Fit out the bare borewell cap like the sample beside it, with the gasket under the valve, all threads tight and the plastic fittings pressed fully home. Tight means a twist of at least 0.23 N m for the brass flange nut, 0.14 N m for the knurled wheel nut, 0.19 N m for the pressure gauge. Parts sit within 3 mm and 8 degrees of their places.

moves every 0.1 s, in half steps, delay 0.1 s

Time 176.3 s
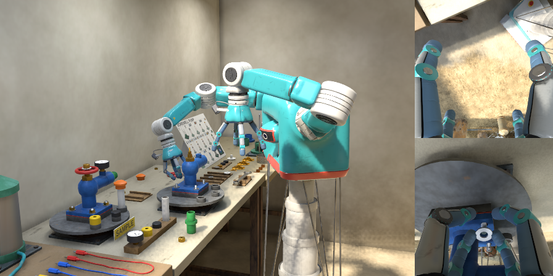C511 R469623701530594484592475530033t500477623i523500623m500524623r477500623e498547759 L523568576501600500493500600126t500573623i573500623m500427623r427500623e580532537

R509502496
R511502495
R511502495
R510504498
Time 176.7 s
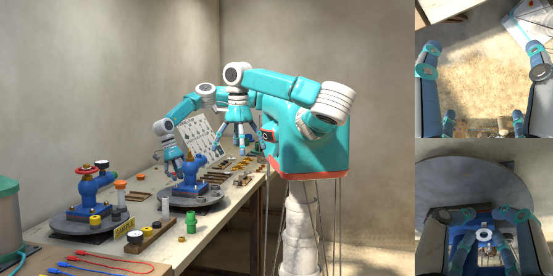C511 R470624700530594484592476530033t500477623i523500623m500523623r477500623e498547759 L523568576501600500493500600126t500573623i573500623m500427623r427500623e580532537

R506506499
R502508500
R500506500
R502502500
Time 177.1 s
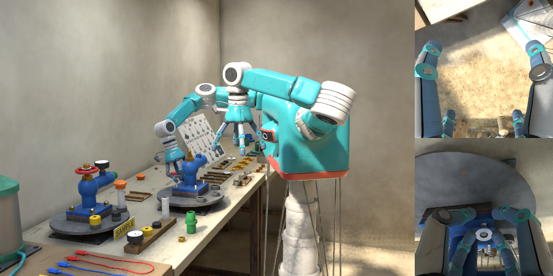C511 R471626699530594484592476530033t500477623i523500623m500523623r477500623e498548759 L523568576501600500493500600126t500573623i573500623m500427623r427500623e580532537

hold
hold
hold
hold
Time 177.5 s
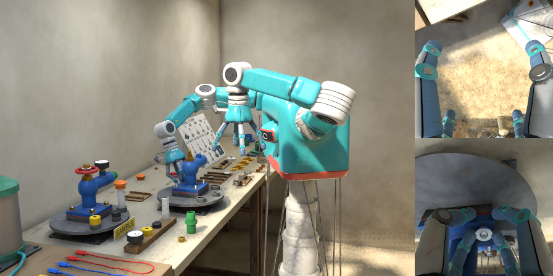C511 R471626699530594484592476530033t500477623i523500623m500523623r477500623e498548759 L523568576501600500493500600126t500573623i573500623m500427623r427500623e580532537

Rt500494500i505500500m500503499r496500499
Rm500504499r495500499
Ri505500500m500505499r494500499
Rm500504500r496500500
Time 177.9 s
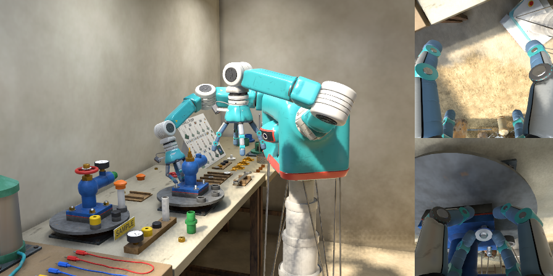C511 R471626699530594484592476530039t500473623i526500623m500525623r475500622e498548759 L523568576501600500493500600126t500573623i573500623m500427623r427500623e580532537

Rr498500501
Rm500501501
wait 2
R490480511
R482464525
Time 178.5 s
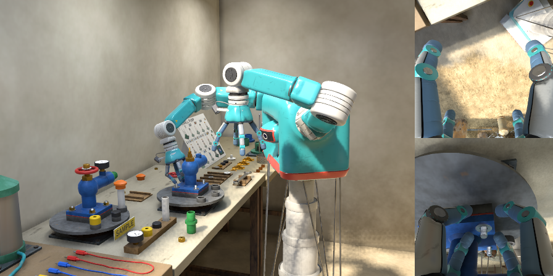C511 R471626699530594484592476530045t500471623i529500623m500529623r471500623e498548759 L523568576501600500493500600126t500573623i573500623m500427623r427500623e580532537

R490466552500500502500
R507480577503500505500
R527496598504502509500
R541506607507502511500
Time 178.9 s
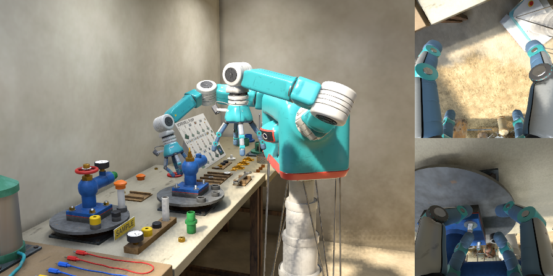C511 R470621712528595485593478530044t500471623i529500623m500529623r471500623e501542773 L522568576501600500493500600126t500573623i573500623m500427623r427500623e580532537

R550514607509502512500
R553518604510504514500
R553522604510504516500e553472579
R553522604510504516500e558474576
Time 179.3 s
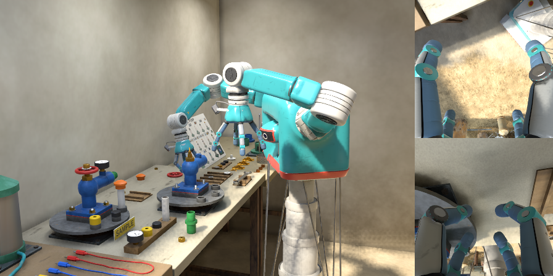C511 R479624733519598490595484527044t500471623i529500623m500529623r471500623e509537788 L523568576501600500493500600126t500573623i573500623m500427623r427500623e580532537

R553522604508504516500e561482571
R553522604508502515500
R552524600507502513500
R548528593507502511500
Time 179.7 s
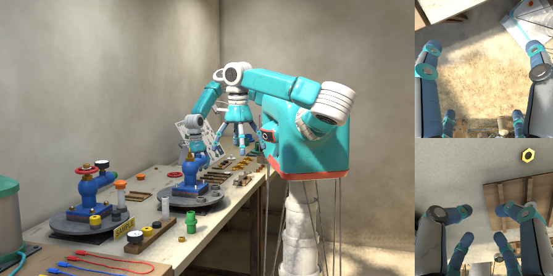C511 R490630756507600495597495524044t500471623i529500623m500529623r471500623e522533804 L523568576501600500493500600126t500573623i573500623m500427623r427500623e580532537

R537530573
R524528548502500501500
R510516524
hold
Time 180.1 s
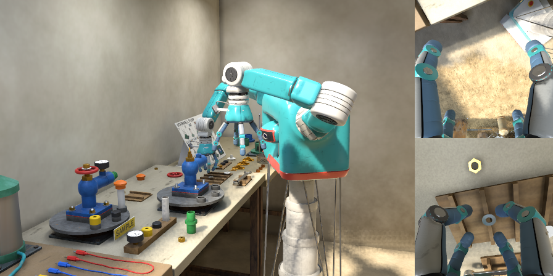C511 R498636772502600498597499522044t500471623i529500623m500529623r471500623e533535813 L523568576501600500493500600126t500573623i573500623m500427623r427500623e580532537

hold
hold
R502518501
R503536503
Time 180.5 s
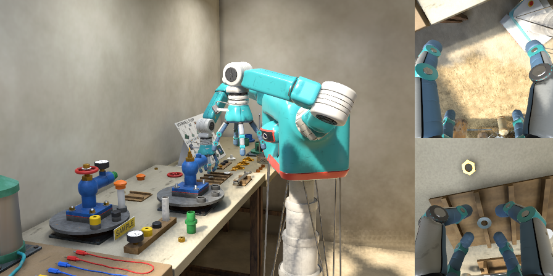C511 R498637773502600499597499523044t500471623i529500623m500529623r471500623e533535813 L523568576501600500493500600126t500573623i573500623m500427623r427500623e580532537

R502536501
R500522500500502502500
R500508500
hold
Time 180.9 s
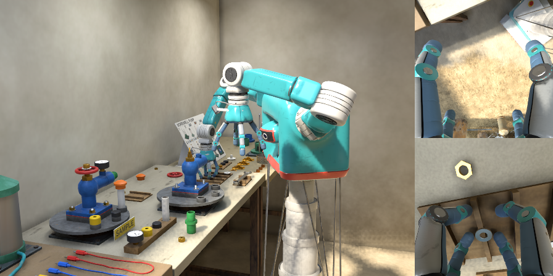C511 R498644773501600499598499522044t500471623i529500623m500529623r471500623e530539812 L523568576501600500493500600126t500573623i573500623m500427623r427500623e580532537

R502498501
hold
Ri495500500m500495500r504500500
Rr505500500
Ri495500500m500495500r505500500
Rt500503499i497500499m500497499r503500499
